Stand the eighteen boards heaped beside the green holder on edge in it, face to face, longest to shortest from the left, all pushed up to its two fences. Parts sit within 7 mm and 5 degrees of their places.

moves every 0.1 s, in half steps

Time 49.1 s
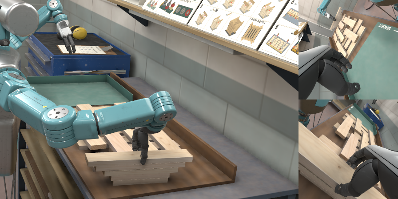C518 R507654575500600500471500596052t515513625i521580625m504580625e452622538 L415625790531594514457500590040t515481624i521426625m504425625e346622779

Rt500499500i500501500m500501500
Rt500499500i500502500m500502500
Rt500499500i500502500m500503500
Rt500499500i500503500m500503500
Rt500492500i500508500m500508500
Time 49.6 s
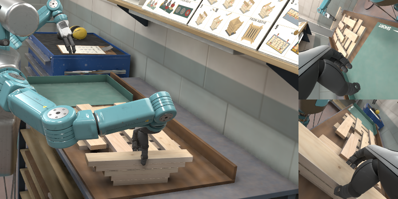C518 R507654575500600500471500596058t515509625i521582625m504583626e452622538 L415625790531594514457500591040t515481624i521426625m504425625e346622779

Rt500493500m500506500
Rt500496500i500504500m500503500
Rt500501500
Ri500499500
hold
R500494500
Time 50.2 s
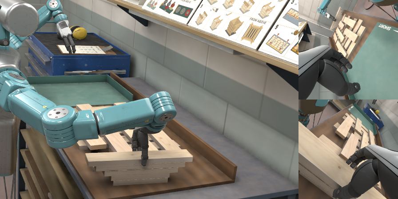C518 R507654575500600500471500596068t515505625i521588625m504588626e452622538 L415625790531594514457500590040t515481624i521426625m504425625e346622779

R500482500
R500466504500504500500
R499450514500510498500e502484500
R501454530500518498500e498484498
